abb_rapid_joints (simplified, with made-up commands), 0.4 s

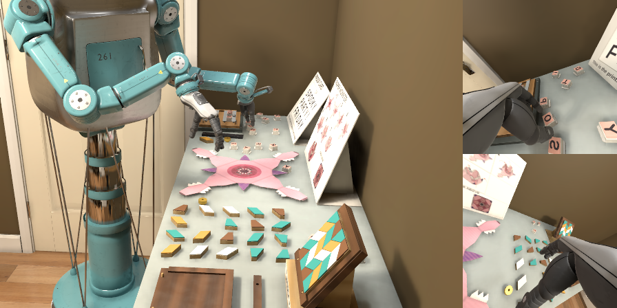R joints 46 -3 -58 91 3 -97 58, 478 51 197, 0 0 -100, 100 0 0, 96, tips 15 -12 123, 21 106 124, 4 106 125. L joints -19 23 33 100 -7 -105 131, 135 605 44, 10 23 -97, 92 -40 0, 20, tips 15 -22 124, 15 -72 125, 6 -43 74. Torso joints 409. Base. Camera 1521 -893 733, -65 66 -38, 70 71 3
T_ROB_R: MoveAbsJ [46.4,-3.0,-57.8,91.0,3.5,-96.7,58.2], v10, fine, tool0;
T_ROB_R: g_MoveTo 96.0;
T_ROB_R: Set_thumb [15.0,-12.0,123.1];
T_ROB_R: Set_index [21.2,105.6,124.2];
T_ROB_R: Set_middle [4.0,106.3,125.3];
T_ROB_L: MoveAbsJ [-19.4,22.9,32.8,99.8,-6.5,-104.8,130.7], v10, fine, tool0;
T_ROB_L: g_MoveTo 20.0;
T_ROB_L: Set_thumb [14.8,-22.4,124.1];
T_ROB_L: Set_index [15.2,-71.7,125.0];
T_ROB_L: Set_middle [5.8,-43.1,73.8];
Set_torso [408.5];
Set_base [0.0,0.0,0.0];

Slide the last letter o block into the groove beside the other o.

T_ROB_R: MoveAbsJ [46.4,-3.0,-57.7,91.2,3.5,-96.8,58.1], v10, fine, tool0;
T_ROB_L: MoveAbsJ [-20.0,23.5,31.8,96.5,-6.1,-101.1,132.1], v50, fine, tool0;
T_ROB_L: g_MoveTo 19.9;
T_ROB_L: Set_thumb [14.9,-23.3,124.1];
T_ROB_L: Set_index [15.0,-71.3,124.9];
T_ROB_L: Set_middle [5.7,-43.4,73.4];
Set_torso [407.7];
